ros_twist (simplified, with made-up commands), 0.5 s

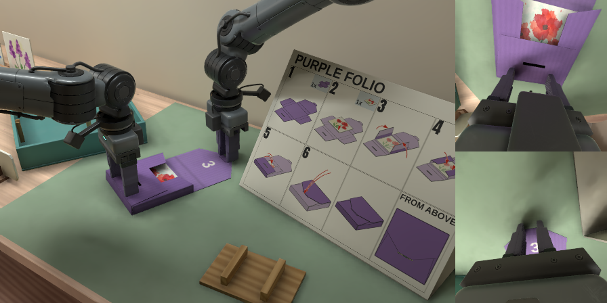R 367 -167 796, 3 -2 -100, -64 -77 0, 24. L 175 -5 816, 0 0 -100, -64 -77 0, 64. Base. Camera -506 -443 1393, 80 25 -54, 31 -95 0

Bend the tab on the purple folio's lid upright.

right_twist: {linear: {x: 0.024, y: -0.021, z: 0.006}, angular: {x: 0.01, y: 0.00, z: -0.16}}
right_gripper: {position: 0.024}
left_twist: {linear: {x: 0.000, y: 0.000, z: 0.000}, angular: {x: 0.00, y: 0.00, z: 0.00}}
left_gripper: {position: 0.064}
cmd_vel: {linear: {x: 0.000, y: 0.000}, angular: {z: 0.000}}
